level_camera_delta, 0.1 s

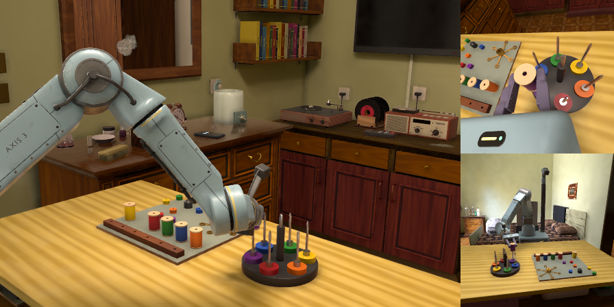R 66 396 1014, 36 38 85, 92 1 -39, 29. Base. Camera 527, 0 25 97, 100 -1 0

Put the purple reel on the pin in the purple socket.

R501536500500500500494 B500500500
